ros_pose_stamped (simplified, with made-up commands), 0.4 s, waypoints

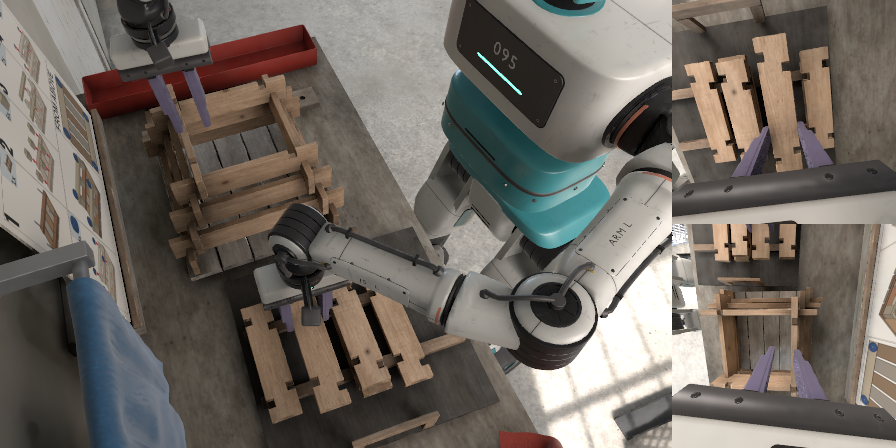R 553 -244 1060, -7 3 -100, 95 -29 -7, 34. L 521 82 881, 0 0 -100, 98 -19 0, 49. Base. Camera 658 411 1709, -27 -47 -84, -87 49 1
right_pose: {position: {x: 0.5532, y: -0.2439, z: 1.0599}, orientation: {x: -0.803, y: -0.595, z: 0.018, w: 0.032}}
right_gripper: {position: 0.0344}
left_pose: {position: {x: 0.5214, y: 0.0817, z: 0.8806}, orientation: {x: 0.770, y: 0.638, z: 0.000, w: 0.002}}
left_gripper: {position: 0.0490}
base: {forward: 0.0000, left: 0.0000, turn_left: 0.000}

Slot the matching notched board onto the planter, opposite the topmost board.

right_pose: {position: {x: 0.5089, y: -0.1891, z: 1.0713}, orientation: {x: -0.906, y: -0.397, z: 0.055, w: 0.137}}
left_pose: {position: {x: 0.4931, y: 0.0580, z: 0.9503}, orientation: {x: 0.881, y: 0.462, z: 0.048, w: 0.094}}
left_gripper: {position: 0.0392}
base: {forward: -0.0002, left: 0.0000, turn_left: 0.000}
